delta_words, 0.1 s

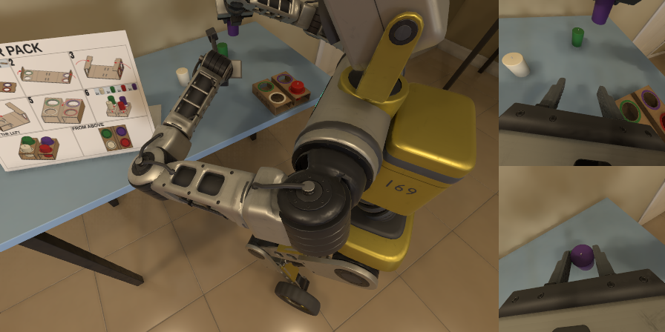R -64 374 875, -14 64 75, 98 1 18, 40. L -83 445 680, 1 58 82, 100 1 -2, 60. Base. Camera 1336, -1 82 57, 100 2 0

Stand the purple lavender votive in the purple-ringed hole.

R right 18 up 1 near 17 cw 5 close 7 L left 24 down 1 away 4 tipaway 1 ccw 3 open 3
